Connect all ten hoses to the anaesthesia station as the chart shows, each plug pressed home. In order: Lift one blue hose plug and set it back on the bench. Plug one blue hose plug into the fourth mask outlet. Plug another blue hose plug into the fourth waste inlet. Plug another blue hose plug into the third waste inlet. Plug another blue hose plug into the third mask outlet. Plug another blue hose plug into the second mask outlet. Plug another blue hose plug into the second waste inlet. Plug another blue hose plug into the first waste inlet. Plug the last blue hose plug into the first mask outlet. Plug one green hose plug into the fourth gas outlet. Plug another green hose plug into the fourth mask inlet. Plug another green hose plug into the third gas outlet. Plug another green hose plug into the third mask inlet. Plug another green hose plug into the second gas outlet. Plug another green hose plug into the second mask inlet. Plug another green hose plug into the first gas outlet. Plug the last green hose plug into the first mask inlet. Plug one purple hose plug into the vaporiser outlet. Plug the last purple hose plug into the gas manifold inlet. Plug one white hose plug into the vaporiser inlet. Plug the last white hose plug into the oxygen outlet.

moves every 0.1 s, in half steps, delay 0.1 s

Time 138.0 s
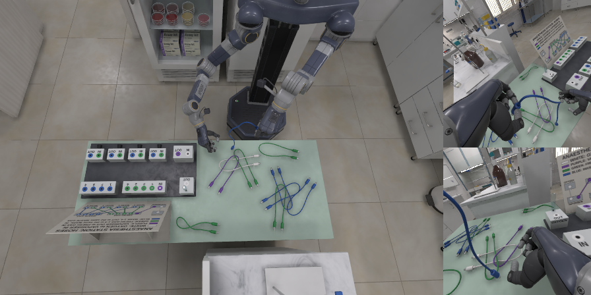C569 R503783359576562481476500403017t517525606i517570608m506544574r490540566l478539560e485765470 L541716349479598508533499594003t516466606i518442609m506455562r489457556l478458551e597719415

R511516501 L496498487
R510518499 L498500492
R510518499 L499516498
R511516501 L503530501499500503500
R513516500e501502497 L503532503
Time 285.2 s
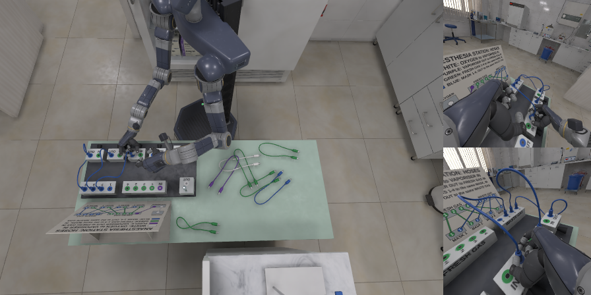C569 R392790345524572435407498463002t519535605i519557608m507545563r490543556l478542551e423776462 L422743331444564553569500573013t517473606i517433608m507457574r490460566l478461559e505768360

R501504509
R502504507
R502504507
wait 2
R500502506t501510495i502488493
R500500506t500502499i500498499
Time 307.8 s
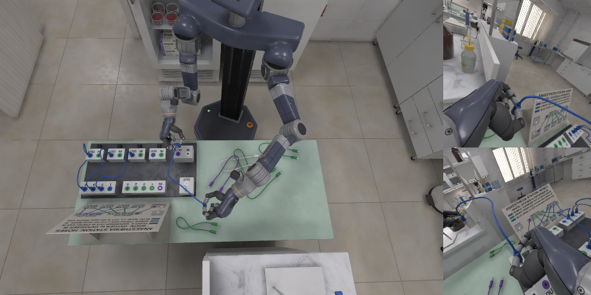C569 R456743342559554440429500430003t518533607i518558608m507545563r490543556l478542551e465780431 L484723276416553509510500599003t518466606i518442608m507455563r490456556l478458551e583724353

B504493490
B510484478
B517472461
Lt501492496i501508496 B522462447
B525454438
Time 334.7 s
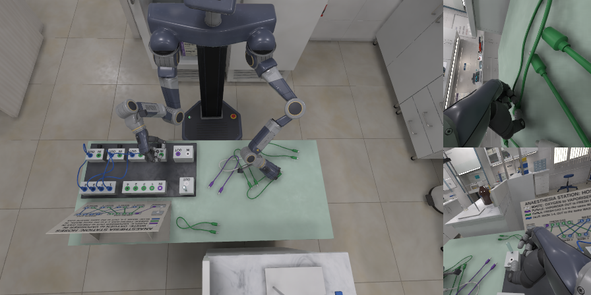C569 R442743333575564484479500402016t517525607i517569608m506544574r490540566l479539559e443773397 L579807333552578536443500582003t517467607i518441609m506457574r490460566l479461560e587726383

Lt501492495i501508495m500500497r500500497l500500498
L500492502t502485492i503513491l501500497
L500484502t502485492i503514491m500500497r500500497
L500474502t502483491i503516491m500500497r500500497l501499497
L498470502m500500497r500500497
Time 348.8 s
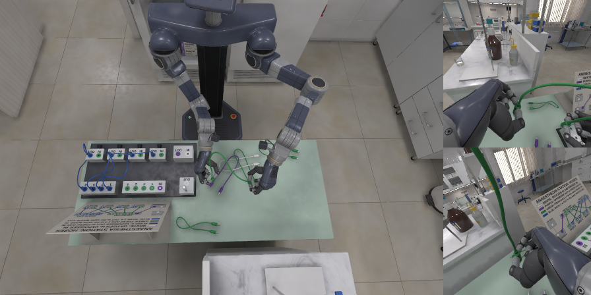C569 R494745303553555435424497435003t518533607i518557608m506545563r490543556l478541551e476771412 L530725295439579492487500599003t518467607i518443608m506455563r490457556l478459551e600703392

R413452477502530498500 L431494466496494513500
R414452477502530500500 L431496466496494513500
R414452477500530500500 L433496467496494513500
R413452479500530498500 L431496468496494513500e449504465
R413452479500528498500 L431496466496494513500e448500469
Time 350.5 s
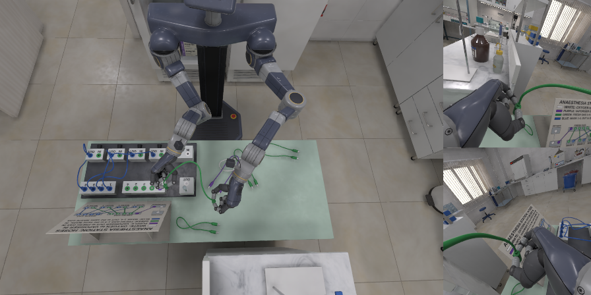C569 R452723291518555418402500478003t518533607i518557609m506545563r490543556l478541551e479753391 L496723278425564483478501598003t518467607i518443608m506455563r490457556l478459551e576704375

hold
hold
B500500496
B500498486
B501496472
B501495459
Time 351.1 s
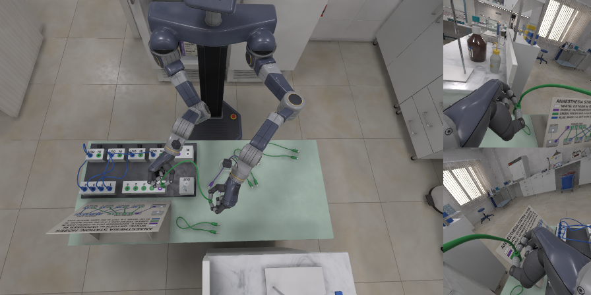C569 R447722292516555418402500481003t518533607i518557609m506545563r490543556l478541551e478754391 L491723278424564485481501598003t518467607i518443608m506455563r490457556l478459551e574704374

L492500502 B501494448
B501492439
B502491432
B502491428
B502491428
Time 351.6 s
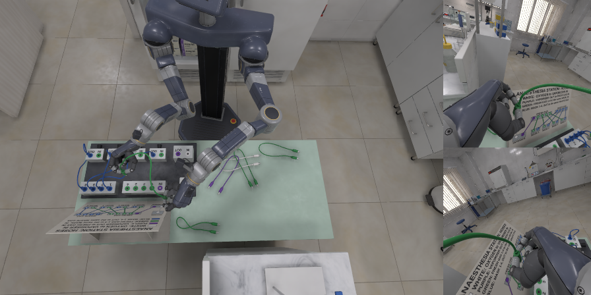C569 R405722306497555416400500503003t518533607i518557609m506545563r490543556l478541551e459754395 L445723282423564502503501600003t518467607i518443608m506455563r490457556l478459551e550705358

B501491430
B501492435
B501493443
B501494452
B501495464
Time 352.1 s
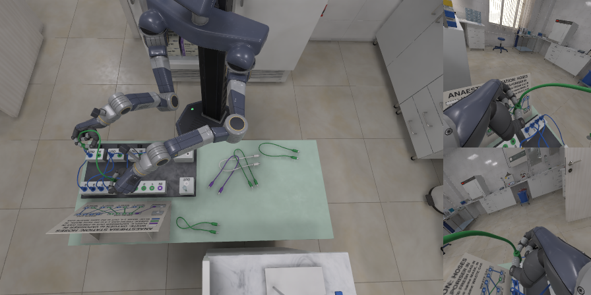C569 R365723332477555419404500528003t518533607i518557609m506545563r490543556l478541551e439754405 L398723299426564521528501596003t518467607i518443608m506455563r490457556l478459551e517704346

R503498500 B501497477
hold
hold
hold
Ri504482487
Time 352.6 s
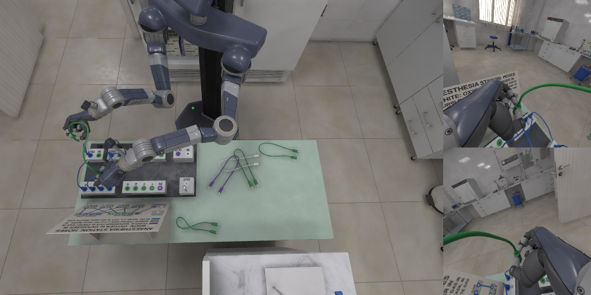C569 R357722339472555421406500533003t518533607i518557609m506545563r490543556l478541551e433754409 L388723305427564525533501594003t518467607i518443608m506455563r490457556l478459551e507704345

hold
hold
hold
Lt501483491
hold
hold
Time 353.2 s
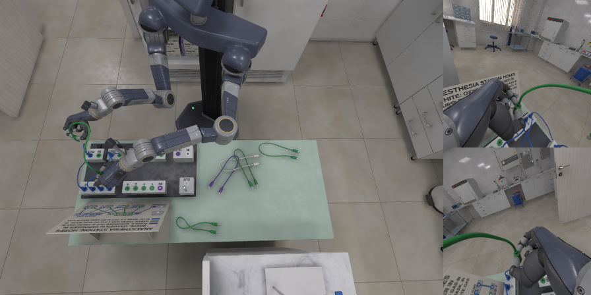C569 R357722339472555421406500533003t518533607i518557609m506545563r490543556l478541551e433754409 L388723305427564525533501594003t518467607i518443608m506455563r490457556l478459551e507705345

R501506501 L501526501
R501514501 L503556500
R501520499 L504582502
R501524499 L504598502500498500500e506546500
R503526500500498500500 L503604500e500548503
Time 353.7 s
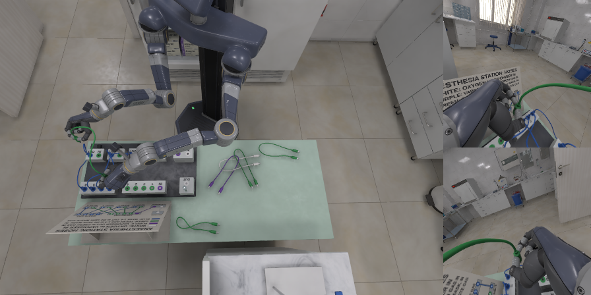C569 R357725339472555421406500533003t518533607i518557609m506545563r490543556l478541551e434755410 L388734304427564525533501594003t518467607i518443608m506455563r490457556l478459551e508711344

R501526501 L504604499e497554506
R500524500 L504604502e494556508
R500526500 L504604502e492560512
R501526499 L503604500500498500500e487558515
R503526500 L501600501t502482489i504517489e481556518
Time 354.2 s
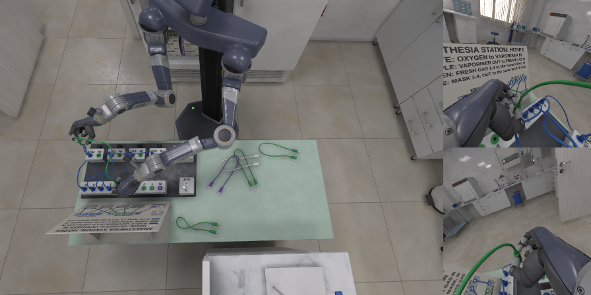C569 R357733338473555421405500532003t518533607i518557609m506545563r490543556l478541551e434760414 L389764303427564525533501595003t518467607i518443608m506455563r490457556l478459551e508725346

R503518500 L501578504
R501510501500498500500 L503552503
R501506501 L503526503
R500500503
hold
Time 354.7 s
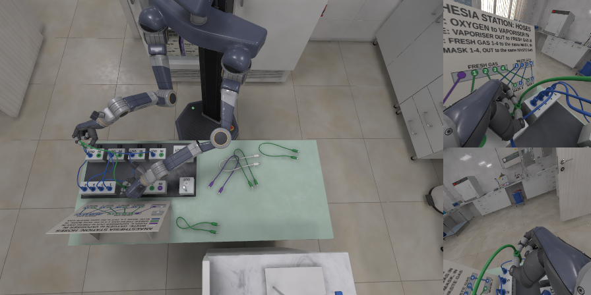C569 R358738337473555421405500532003t518533607i518557609m506545563r490543556l478541551e434762416 L389783303427564524532501595003t518467607i518442608m506455563r490457556l478459551e505736350

L500496503
hold
hold
L504500504503500492500
L504504504508500485500
L503506506
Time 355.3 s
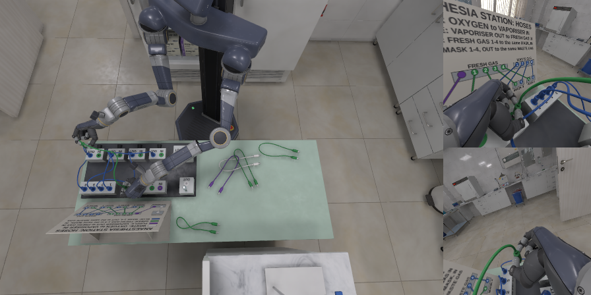C569 R358738337473555421405500532003t518533607i518557609m506545563r490543556l478541551e434762416 L390783303430566525532497595003t518467607i518442608m506455563r490457556l478459551e504735349

L500506506502500496500
L501506504
L503506503
L503508503
L500508503
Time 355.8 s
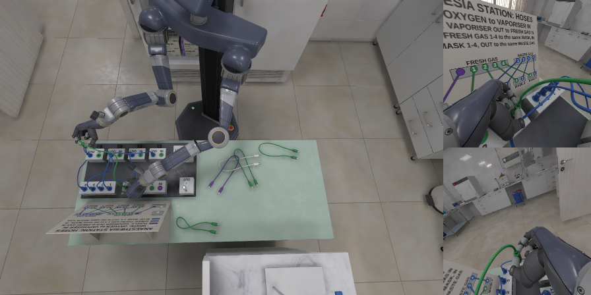C569 R358738337473555421405500532003t518533607i518557609m506545563r490543556l478541551e434762416 L390786304432568526532495595003t518467607i518442608m506455563r490457556l478459551e503735350

L500508503
hold
hold
L500498506
L501488507
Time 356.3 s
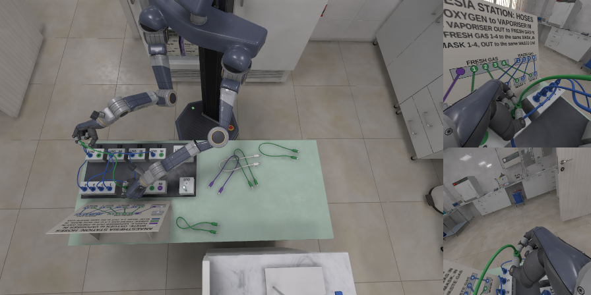C569 R358738337473555421405500532003t518533607i518557609m506545563r490543556l478541551e434762416 L390786303432568526531495595003t519467607i518443608m506455563r490457556l478459551e502736350

Rt501516492i504481486 L500480506
L501478504
L503484503
hold
L500498503
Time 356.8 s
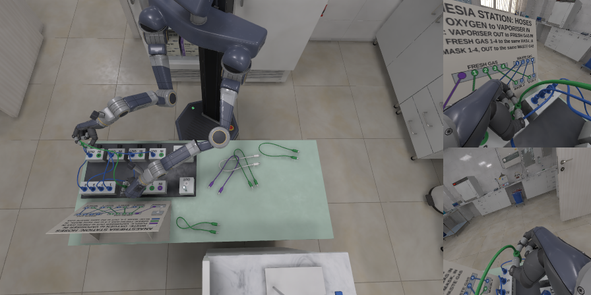C569 R358738337473555421405500532003t518533607i519557609m506545563r490543556l478541551e434762416 L390782304432568526532495595003t518467607i518443608m506455563r490457556l478459551e503734349

hold
hold
L501506504497502500500e496498501
L501516504e493504504
L501514504499500499500e490510504
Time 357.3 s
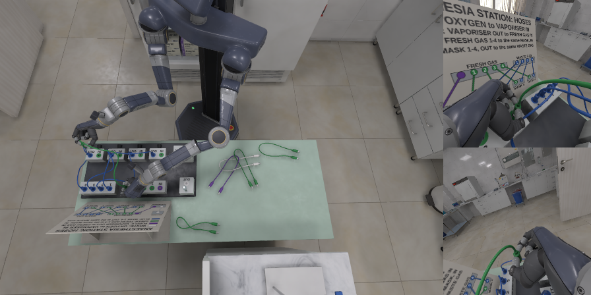C569 R358738337473555421405500532003t518533607i519557609m506545563r490543556l478541551e434762416 L390784304432569526532496595003t518467607i518443608m506455563r490457556l478459551e503733349

L501510504e493510504
L501508501e493508504
L503508503
L501510504
hold
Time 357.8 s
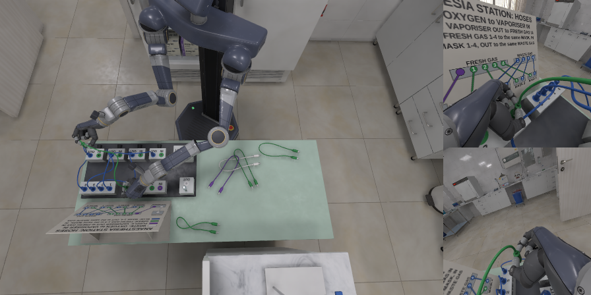C569 R358737338473555421405500532003t518533607i519557609m506545563r490543556l478541551e434762416 L390786304432569526532496595003t519467607i518443608m506455563r490457556l478459551e502735350

hold
hold
hold
L503500506
L501490507
L500482506
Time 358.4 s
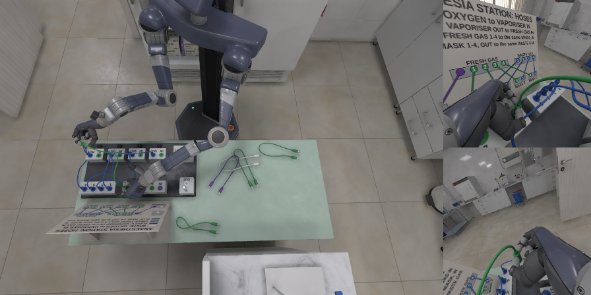C569 R358738337473555421405500532003t518533607i519557609m506545563r490543556l478541551e434762416 L390786303432569526532496595003t520467607i518443608m506455563r490457556l478459551e502735350

L500478503
L503484503
hold
hold
hold
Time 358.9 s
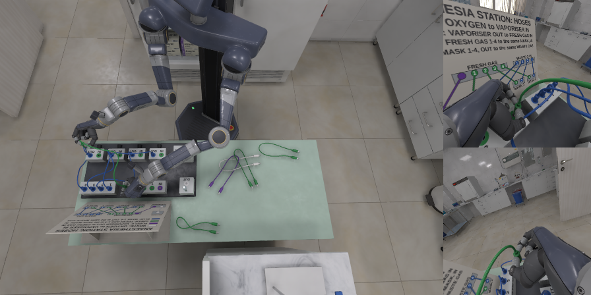C569 R358738337473555421405500532003t518533607i519557609m506545563r490543556l478541551e434762416 L390783304433569526532496595003t519467607i518443608m506455563r490457556l478459551e503733349

L499508501500500494500
L497514503500500489500
L497512503500500492500
L500508503
L503508503
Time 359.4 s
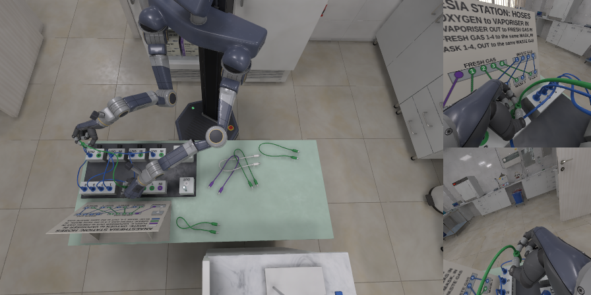C569 R358738337473555421405500532003t518533607i519557609m506545563r490543556l478541551e434762416 L389786303437573527532493595003t519467607i518443608m506455563r490457556l478459551e500732349

L503510503
hold
hold
hold
L501500504
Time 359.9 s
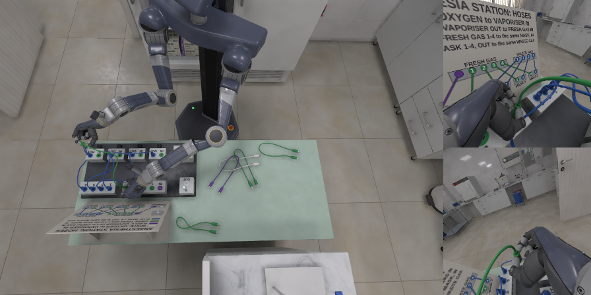C569 R358738337473555421405500532003t518533607i519557609m506545563r490543556l478541551e434762416 L390786303436572526532494595003t520467607i518443608m506455563r490457556l478459551e500733350

L501492504
L501484504
L501478504
L503484503
hold
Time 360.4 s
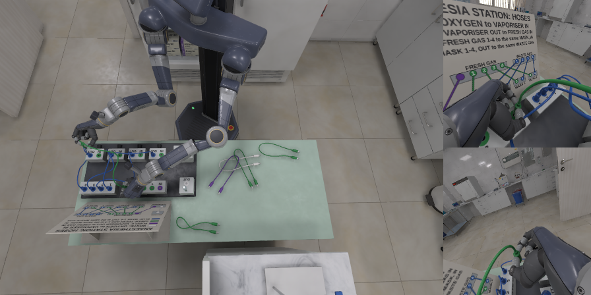C569 R358738337473555421405500532003t518533607i519557609m506545563r490543556l478541551e434762416 L390783303437573526532494595003t519467607i518443608m506455563r490457556l478459551e501732349

hold
hold
L503506506499500501500e500498500
L505512509497500503500
L505510506
L503510506
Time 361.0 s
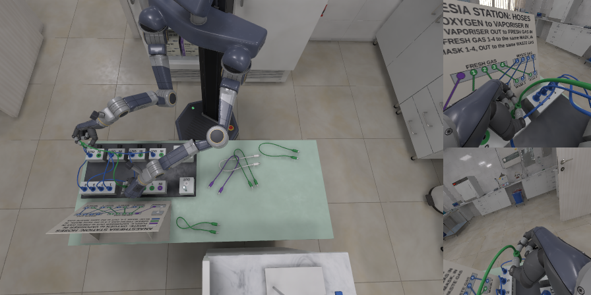C569 R358738337473555421405500532003t518533607i519557609m506545563r490543556l478541551e434762416 L390784304436572526532495595003t519467607i518443608m506455563r490457556l478459551e502731349

L500508503
L500508503
L501510504
hold
hold
